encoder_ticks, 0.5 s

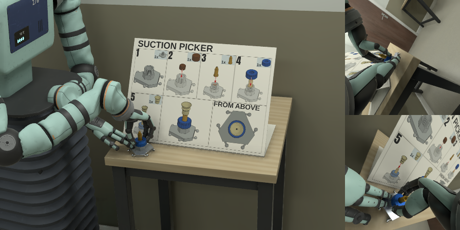R joints 35 27 -47 108 59 -78 27, 407 -3 38, 0 1 -100, 52 85 1, 27, tips 13 20 104, 21 59 105, 5 59 105. L joints 14 6 -66 108 6 -123 102, 304 6 -15, 10 24 -97, -99 -2 -11, 26, tips 47 -87 63, 23 -121 81, 4 -129 85. Torso joints 247. Base. Camera 1040 -1273 827, -34 82 -45, 93 36 -5
2452,2353,1508,3276,2722,1160,2351,27,13,20,104,21,59,105,5,59,105,2212,2121,1300,3273,2117,649,3208,26,47,-87,63,23,-121,81,4,-129,85,247,0,0,2048

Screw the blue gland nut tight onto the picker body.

2455,2353,1509,3273,2727,1160,2348,33,13,17,104,21,63,105,5,63,105,2207,2108,1336,3248,2176,646,3175,10,47,-87,63,28,-92,101,6,-115,98,246,0,0,2048
